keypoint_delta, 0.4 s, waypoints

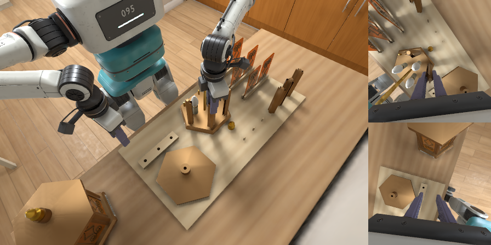R -255 567 296, 0 100 0, -79 0 62, 44. L 51 611 427, 0 100 0, 25 0 -97, 20. Base. Camera 781, -7 85 52, 100 8 0

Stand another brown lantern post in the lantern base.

R500500500500500500500500500 L500508500497499510502499490 B500500500
